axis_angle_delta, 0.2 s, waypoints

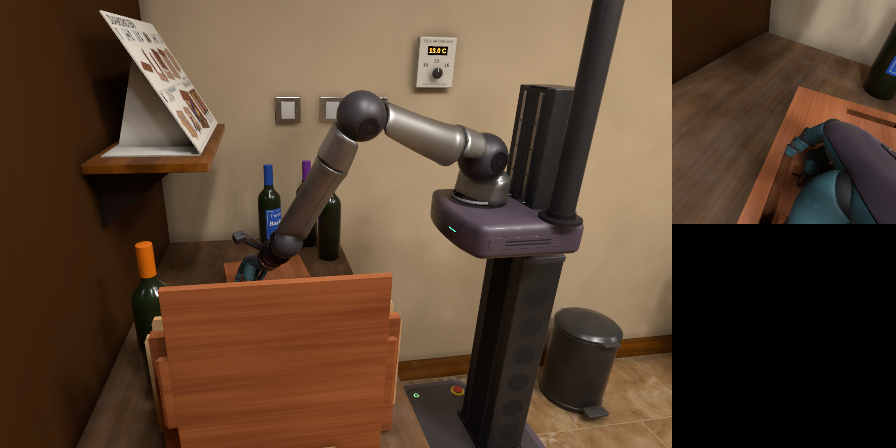R 654 -99 37, 46 6 -89, 14 -99 0, 58, tips 17 -3 125, 16 97 125, 6 43 74, -10 40 66, -21 39 59. Base. Camera 584 945 631, -17 -92 -37, -99 17 2

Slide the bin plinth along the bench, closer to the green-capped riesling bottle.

position: -1.7 0.1 -0.5; rotation: 0.16 0.30 -0.94 1.6; gripper: 5.8; thumb: -0.2 0.0 0.0; index: 0.0 0.0 0.1; middle: 0.0 0.0 0.1; ring: 0.0 0.0 0.0; little: -0.1 0.0 0.0
base: 0.0 0.0 0.0
